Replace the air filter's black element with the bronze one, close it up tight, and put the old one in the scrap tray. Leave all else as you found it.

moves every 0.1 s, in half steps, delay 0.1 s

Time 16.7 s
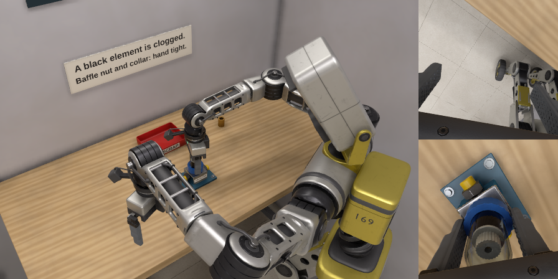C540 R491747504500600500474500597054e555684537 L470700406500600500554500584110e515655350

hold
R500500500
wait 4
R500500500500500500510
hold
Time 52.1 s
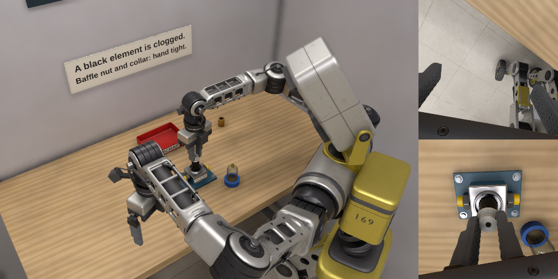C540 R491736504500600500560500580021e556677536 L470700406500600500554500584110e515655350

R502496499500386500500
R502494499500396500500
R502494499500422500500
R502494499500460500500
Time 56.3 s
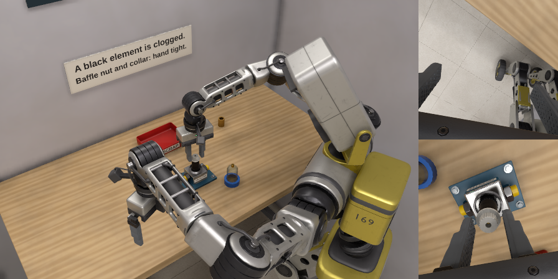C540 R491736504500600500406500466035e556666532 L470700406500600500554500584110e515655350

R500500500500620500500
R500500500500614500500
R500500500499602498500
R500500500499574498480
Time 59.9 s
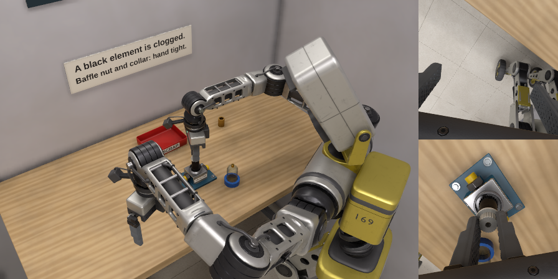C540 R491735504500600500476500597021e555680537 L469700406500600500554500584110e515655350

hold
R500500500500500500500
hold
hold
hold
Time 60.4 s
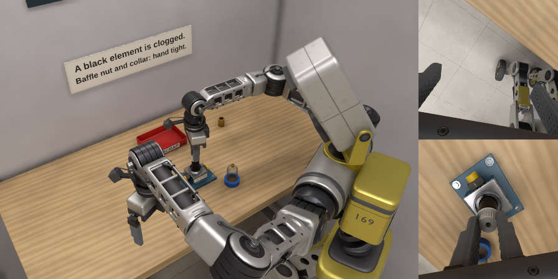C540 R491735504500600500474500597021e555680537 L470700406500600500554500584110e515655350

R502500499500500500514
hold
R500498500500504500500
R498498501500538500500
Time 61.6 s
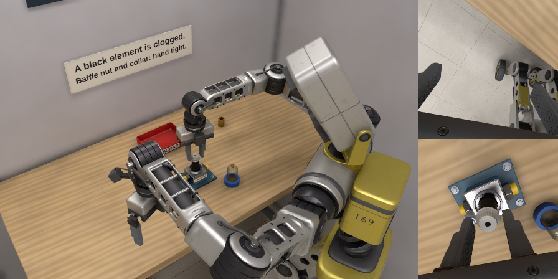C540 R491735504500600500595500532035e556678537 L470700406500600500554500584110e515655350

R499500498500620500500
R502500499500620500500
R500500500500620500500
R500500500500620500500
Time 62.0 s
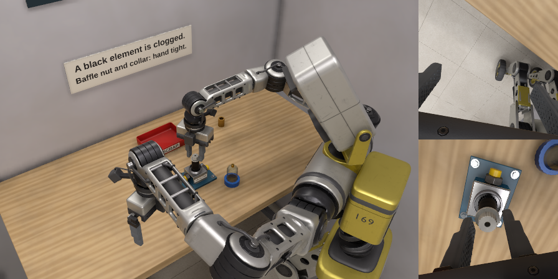C540 R491735504500600500584500446035e556675536 L470700406500600500554500584110e515655350

R500500500499620498500
R500500500499600498500
R500500500500570500480
R500500500500538500500
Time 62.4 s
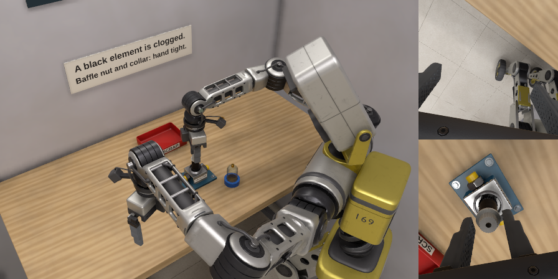C540 R491735504500600499521499402035e556674536 L470700406500600500554500584110e515655350

R500500500500514500500
hold
R500500500502498499500
R500500500500464500492e500494497
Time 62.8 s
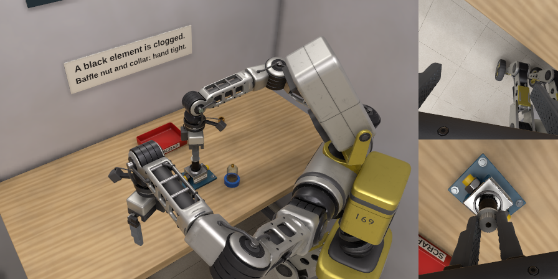C540 R491735504500600500510500400021e556673535 L470700406500600500554500584110e515655350

R500500500500420500500
R500500500500392500500
R500500500500384500500
R502500499498380501500
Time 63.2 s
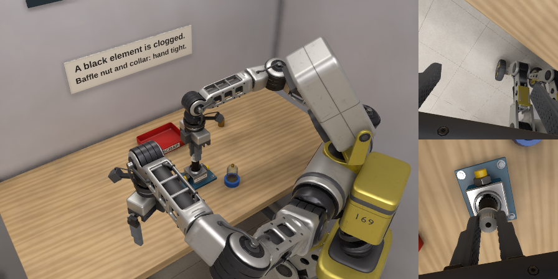C540 R491735504500600500565500424021e556674535 L470700406500600500554500584110e515655350

R502500499498380501500
R502500499500380500500
R502500499500380500500
R502500499500378500500
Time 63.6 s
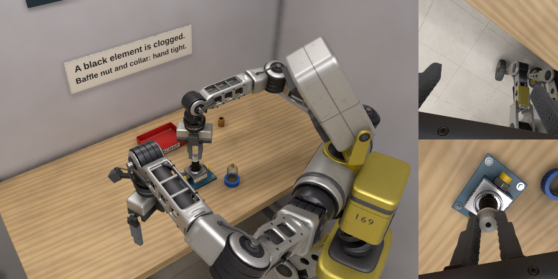C540 R491735504500600500600500503021e556676536 L470700406500600500554500584110e515655350

R502500499500378500500
R502498499500380500500
R502498499500380500500
R502496499500380500500
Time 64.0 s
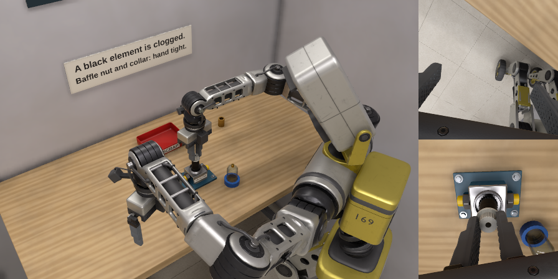C540 R491735504500600500560500580021e555679537 L470700406500600500554500584110e515655350

R502498499499382498500e499500498
R502498499499402498500
R502498499500428500500
R502498499500460500500
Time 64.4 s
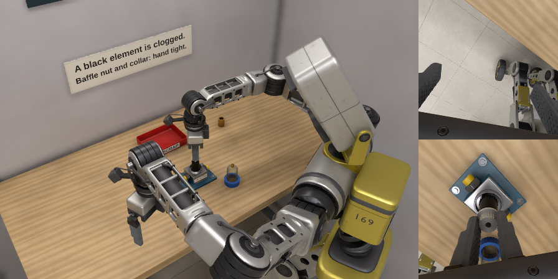C540 R491735504500600500486500599021e555680537 L470700406500600500554500584110e515655350

hold
R500498500500498500500
hold
hold
R500488500500504500500
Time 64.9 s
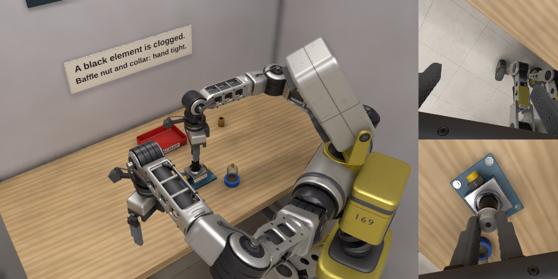C540 R491734504500600500475500597021e555680537 L470700406500600500554500584110e515655350

R501474502500510500500
R502456506500518500500
R504446515500526500500
R510464533499530498500
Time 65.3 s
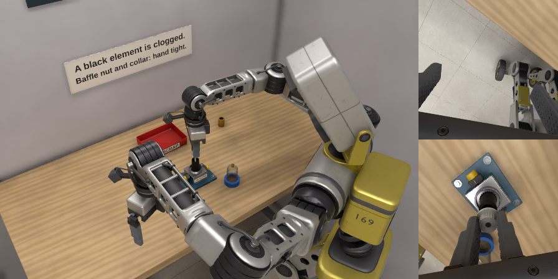C540 R491729505500600500482500598021e556677537 L470700406500600500554500584110e515655350

R516498551500530500500
R521532567500530500500
R522552579500530500500
R525564585500530500500
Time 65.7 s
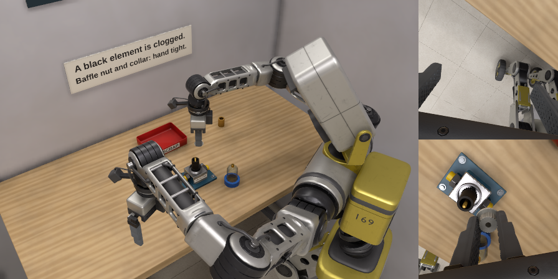C540 R494727515500600500504500600021e561676543 L470700406500600500554500584110e515655350

R525568582500530500500
R522578564500532500500
R513588543500532500500
R506584521502530499500
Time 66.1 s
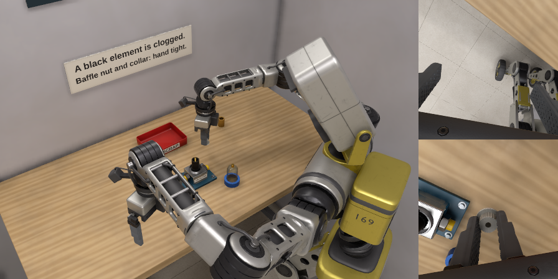C540 R500742531500600500527500596021e569684552 L470700406500600500554500584110e515655350

R500570507502528499500
R500548500500522500500
R500530500500516500500
R500512500
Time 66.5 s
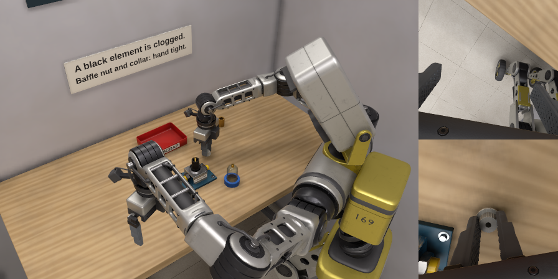C540 R500758534501600500546500589021e569691553 L470700406500600500554500584110e515655350

R499504498500502500500
hold
hold
R500500500500500500521 L509510495500502500500
R500498500 L520524490500506500500
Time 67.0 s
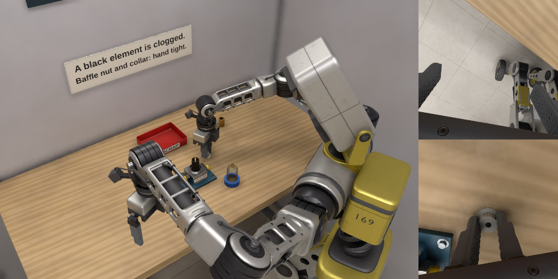C540 R500759534501600500550500587021e569692552 L470700406500600500554500584110e515655350

R500488500500506500500e504486502 L535544480500510500500
R500474500500510500500 L548558473500512500500
R501472502500512500500 L541552478500510500500
R504474505500512500500 L529538485499508498500
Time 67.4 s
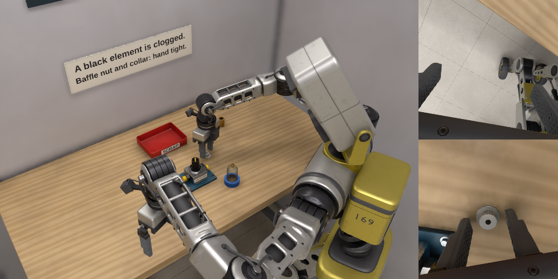C540 R500757534500600500553500585042e569690552 L477708402500600500559500581110e516667343

R503478508500512500500 L524528492499506498500e499556486
R502478506500510500500 L524528492500506500500e522504486
R502476506500510500500 L525528486500506500500e542462486
R509478521500516500503 L531534484500506500500e549456485
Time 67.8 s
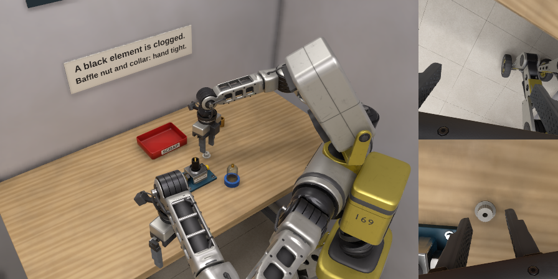C540 R501752535500600500560500580042e570687553 L482716400500600500564500577110e518677339

R519482548500524500500 L541550488499510498500e549464485
R530484572500530500500 L544554504500514500488e528486491
R537488588500532500500 L534540534500516500500e480524503
R535492582500528500500 L517524552500514500486e440562513
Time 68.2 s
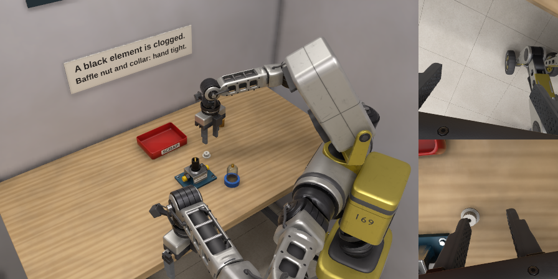C540 R505747545500600500572500569045e575685557 L491725398500600500569500572098e527670336

R525496559500520500500 L505512549499510498500
R515496539500514500500 L500504540499506498500
R513498533500512500500 L500502536502504499500
R513498533500510500500 L500502536502504499500e449594552
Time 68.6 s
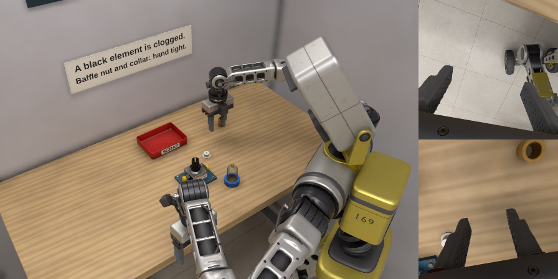C540 R511746558500600500583500556045e583685561 L493729408500600500575500566084e512691341

R516496533500510500503 L501500537500506500487e458550547
R518496539500514500500 L499502551500508500500e455524553
R520496553500520500500 L500502568500510500500e446510567
R523496560500522500500 L499500581498512501488e441502578
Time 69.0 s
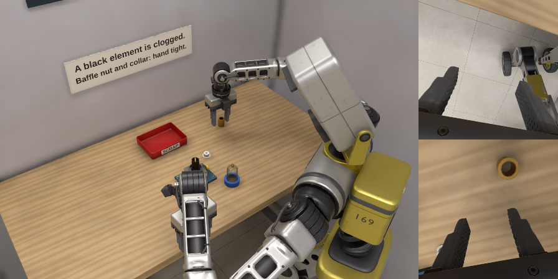C540 R514745566500600500588500548048e586685563 L493729417501600500578499563071e501705352

R521496550500518500500 L499500594500514500500e443500589
R514496535502514499500 L498502602502514499493e447492596
R508500517 L499502607502514499500e454480598
L500498608501516502496e462466595
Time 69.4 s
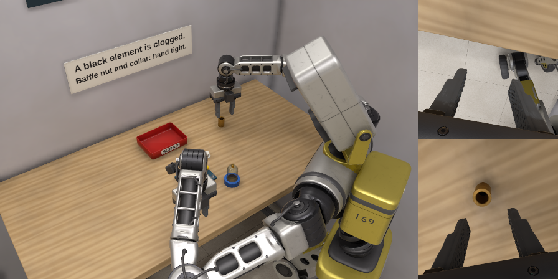C540 R518744576500600500593500536048e589685564 L493729437501600500584500555052e489704372

R500500500 L500496608501516502500e470456589
L499498607502516499500e479448587
L499498607502516499500e487444591
Re500498500 L499496607503516500500e497444591
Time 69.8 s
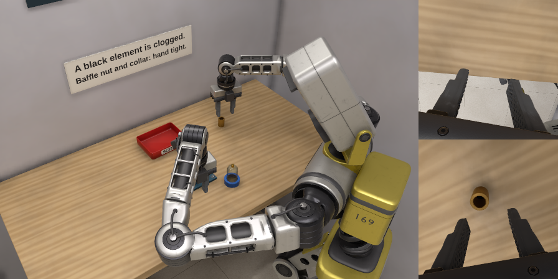C540 R519744577500600500594500535048e589685564 L493729460500600499589500545048e482695393

L499494607503516500500e503462593
L499494607502516499500e511480600
L499496604502516499500
L499496594503514500500
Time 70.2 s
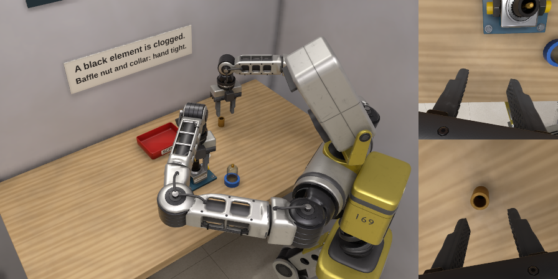C540 R519744577500600500594500535048e589684564 L493727483500600499594500534048e483686414

L500498568503510500500
L500500543502508499500
L499500521
hold
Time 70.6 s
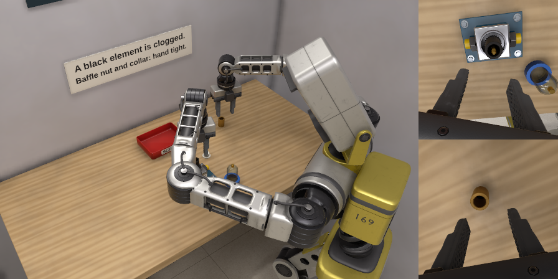C540 R519744577500600500594500535048e589685564 L493727499500600499596501526048e487685428

hold
hold
R495504504 L498508504
R489508509 L496518511
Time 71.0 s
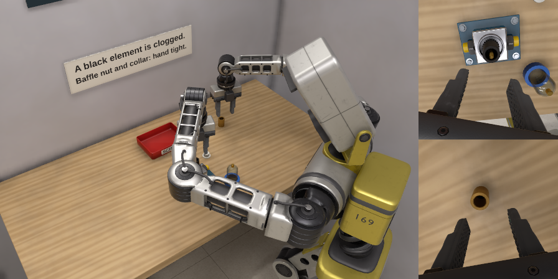C540 R519744577500600500594500535048e589685564 L493727500500600500597500526048e487686429

R484520512 L493532520
R485534514 L494546525
R492544509 L496554518
R497544502500500500492 L497552510501500502491
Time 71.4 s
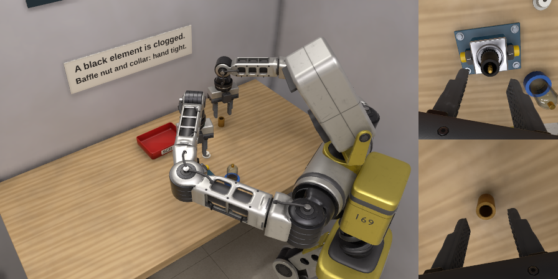C540 R516749579500600500594500535048e586687563 L491733503500600500597500526048e489689432

R500534500 L500540503
R500520500 L500524500500500500500
R500510500 L500512500
R500504500
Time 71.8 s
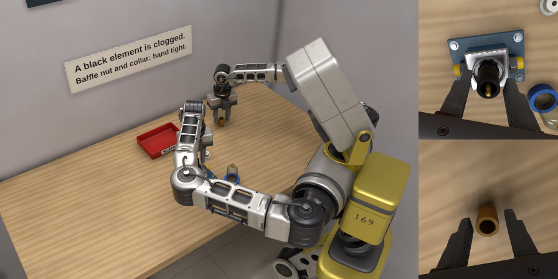C540 R516756580501600500594499535040e584690562 L491742505500600500597500526039e489693433

hold
R500500500500500500481 L500500500500500500482
hold
hold
